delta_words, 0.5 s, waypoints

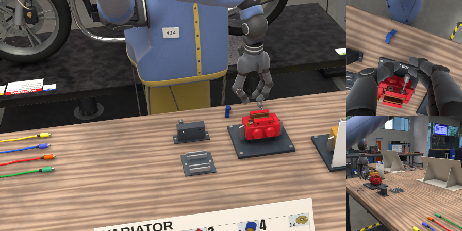R 213 934 1359, 0 100 0, 93 0 36, 21, tips 0 -22 176, 15 20 177, -15 22 178. Camera 1034, -3 59 81, 100 6 0

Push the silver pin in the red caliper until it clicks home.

R right 3 near 34 cw 11 open 1t500500500i500502501m500499500
